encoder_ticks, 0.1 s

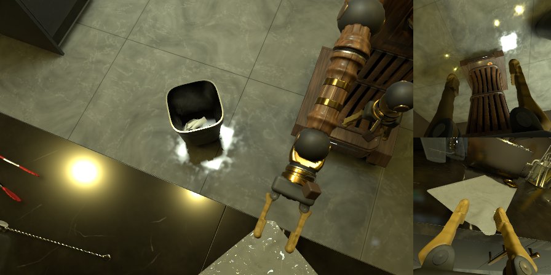R joints 110 -4 -9 37 9 6 2, 846 -233 898, 98 -4 -20, -4 -100 0, 52. L joints 104 0 67 86 105 68 -99, 426 -59 673, 0 0 -100, 0 -100 0, 100. Torso joints 158. Camera 905 -307 1582, -29 -19 -94, -39 92 -7
3295,2000,1941,2465,2148,2113,2070,52,3227,2049,2806,3029,3248,2824,916,100,158

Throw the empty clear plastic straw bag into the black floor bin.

3290,1994,1925,2466,2158,2098,2074,42,3227,2048,2807,3025,3249,2825,914,100,158
